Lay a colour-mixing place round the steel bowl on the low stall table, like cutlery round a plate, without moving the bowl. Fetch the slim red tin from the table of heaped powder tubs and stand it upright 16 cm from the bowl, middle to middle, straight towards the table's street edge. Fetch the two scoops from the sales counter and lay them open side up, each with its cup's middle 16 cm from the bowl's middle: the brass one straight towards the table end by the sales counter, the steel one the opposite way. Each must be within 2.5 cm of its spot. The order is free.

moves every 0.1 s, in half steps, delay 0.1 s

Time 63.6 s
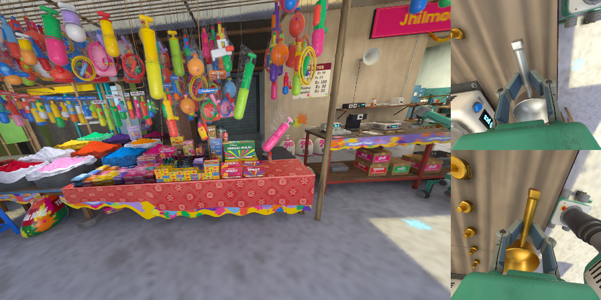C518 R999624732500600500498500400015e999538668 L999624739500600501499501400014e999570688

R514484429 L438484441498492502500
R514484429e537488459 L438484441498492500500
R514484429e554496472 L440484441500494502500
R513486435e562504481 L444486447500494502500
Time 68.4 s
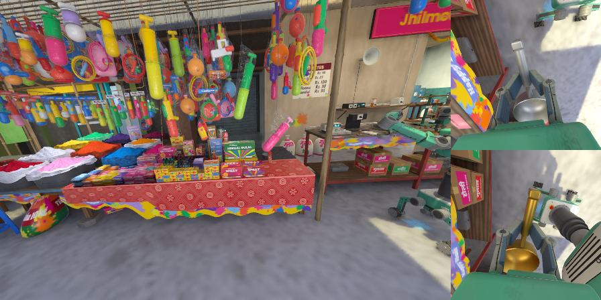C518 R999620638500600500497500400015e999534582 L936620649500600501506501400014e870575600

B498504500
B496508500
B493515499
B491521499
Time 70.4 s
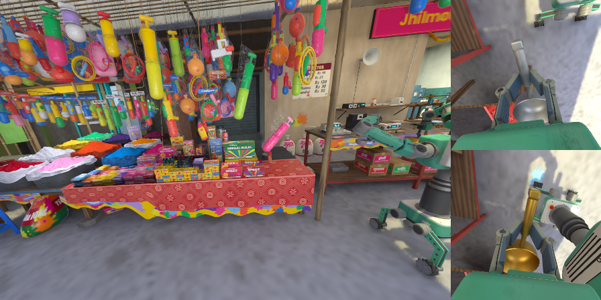C518 R956620601500600500497500400015e999534547 L847620612499600500506500400014e783576564

B469569500
B469569500
B470567500
B471565500
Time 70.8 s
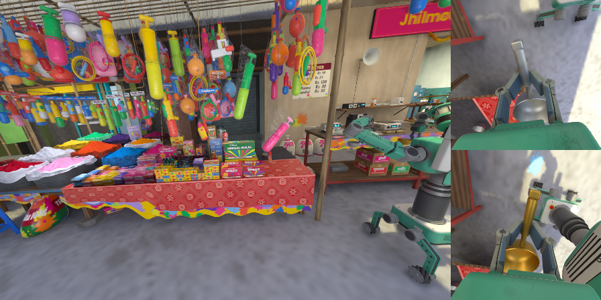C518 R927620589500600500497500400015e987534535 L817620600500600501506501400014e753576552

B473562500
B474559500
B475556500
B476552500
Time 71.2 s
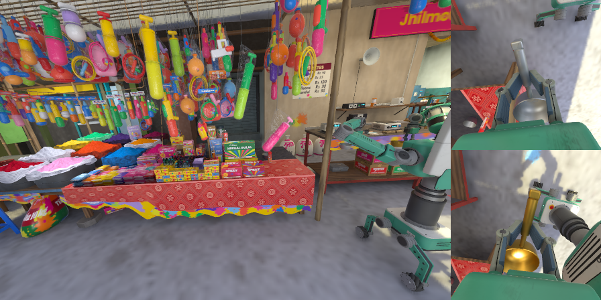C518 R901620579500600500497500400015e961534524 L791620590500600500506501400014e727576541

B478548500
B481544501
B483539501
B485534500
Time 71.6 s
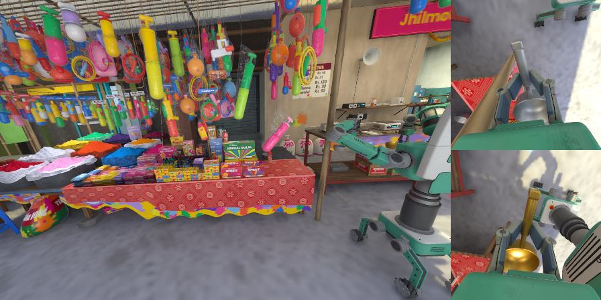C518 R881620571500600501497501400015e940534516 L771620582500600501506501400014e706576533

B487528500
B490523500
B492517500
B495511500
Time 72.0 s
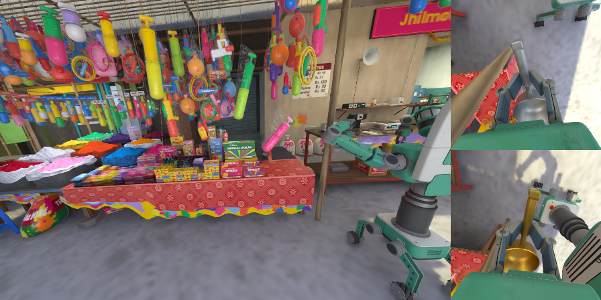C518 R869620566500600501497501400015e928534510 L760620577500600501506501400014e694575528

B498505500
B500505499
B500513497
B501525494
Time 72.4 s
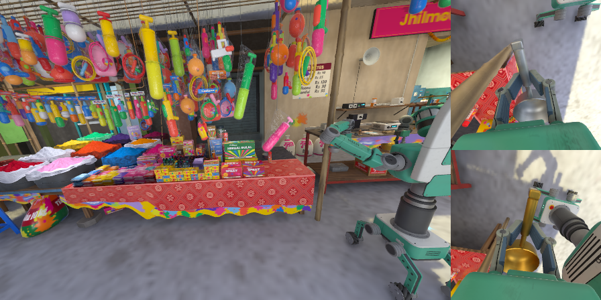C518 R868620565500600500497500400015e925534509 L758620576499600501506501400014e691575527

B501538491
B502548489
B502557488
B502562486
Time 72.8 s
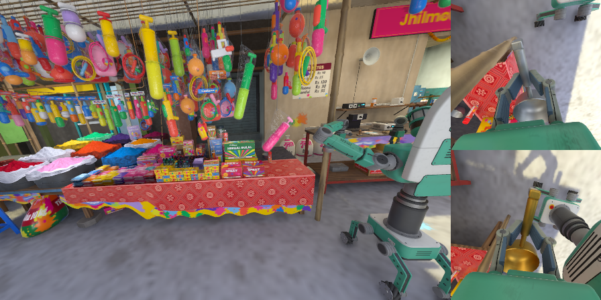C518 R854620565499600501494501400015e910534508 L744619579499600501503501400014e677576530

B502565485
B502567485
B503567485
B503563485
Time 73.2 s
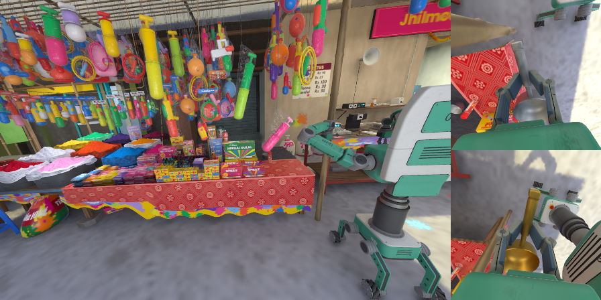C518 R829620566500600500490500401015e884534507 L720620585500600501499501400014e652576539

B502558486
B501552488
B501543491
B501532493
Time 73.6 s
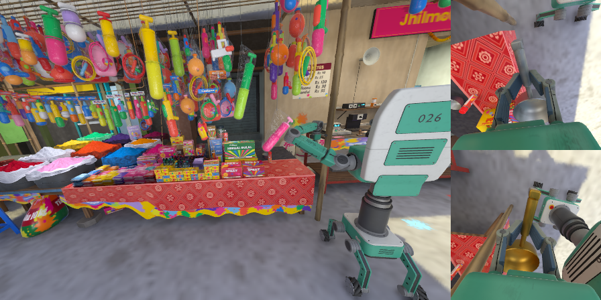C518 R808620568500600500486501401015e861534506 L700620591500600501495501400014e630576548

B501519496
B500508498
hold
hold
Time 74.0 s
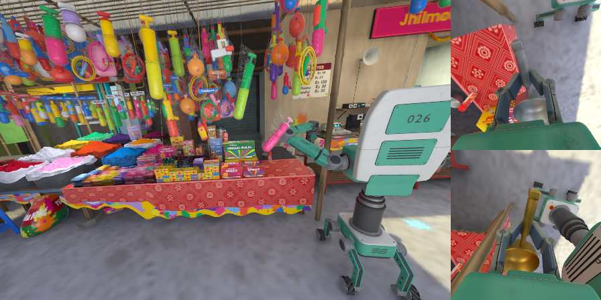C518 R802620569500600500485500401015e853534506 L695620593500600500494500400014e623575552

hold
hold
hold
hold
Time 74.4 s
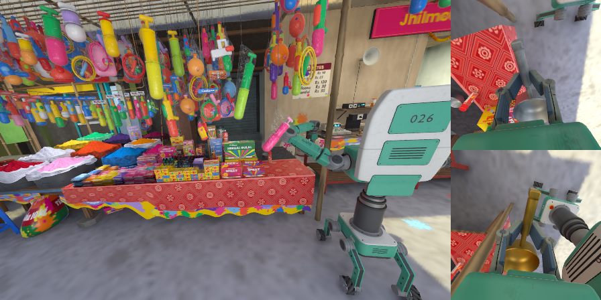C518 R803620569500600500485500401015e853534506 L695620593499600501494501400014e623575552

hold
hold
hold
B500503496
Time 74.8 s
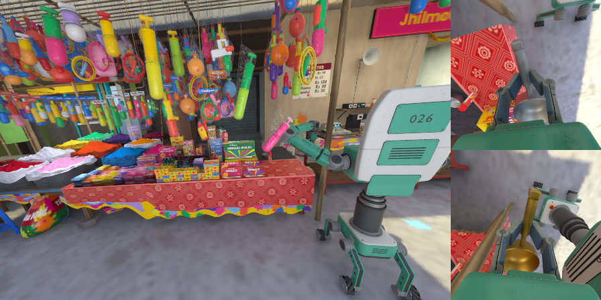C518 R802620569500600500485500401015e852534507 L695620593500600501494501400014e622576551

B500512487
B501524474
B502535460
B503546448
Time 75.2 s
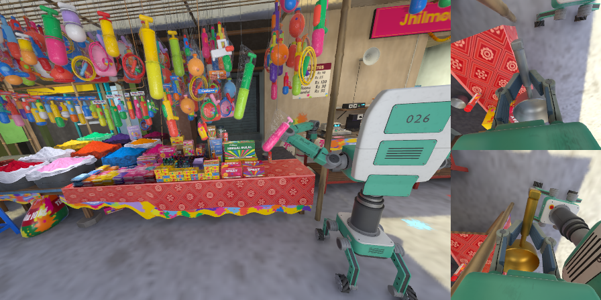C518 R802620567499600501480500402015e848534504 L696619597499600501489501401014e620576557

B504555439
B505561431
B506565425
B507567422
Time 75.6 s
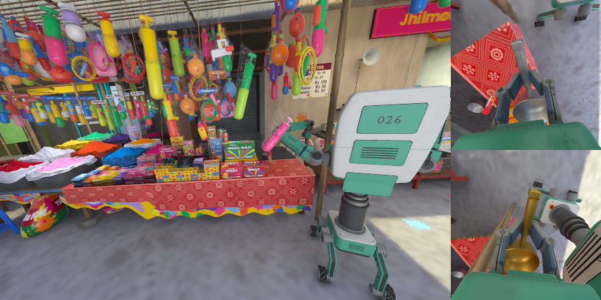C518 R793620564500600501465501406015e828534494 L693620610500600501474501404014e612577585

B507567421
B506565423
B505562429
B505556436
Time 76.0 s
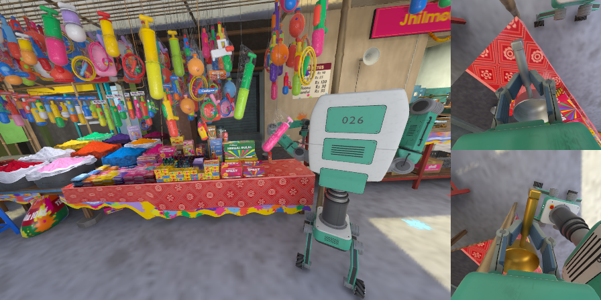C518 R781620562500600500443501418015e802534485 L695620632500600501450500413014e612576623

B504548445
B503538456
B501528468
B501516481
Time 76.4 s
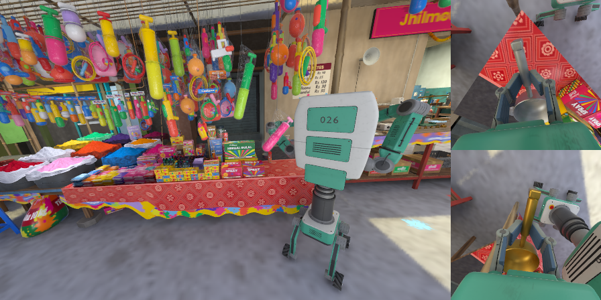C518 R774620563500600500431500428015e781534483 L699620645500600500438500422014e616575650

hold
hold
hold
hold
